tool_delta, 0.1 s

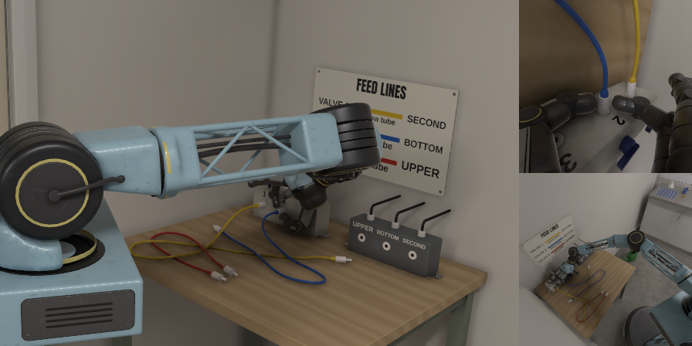R 87 585 1717, -52 70 49, -51 -72 47, 18, tips 0 -23 157, 30 96 176, 0 19 159, -30 108 170. Base. Camera 629, 2 27 96, 100 -6 0

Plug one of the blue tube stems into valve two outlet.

R500500493500500500499t500501500i500519488m500501500r500508494 B500500500
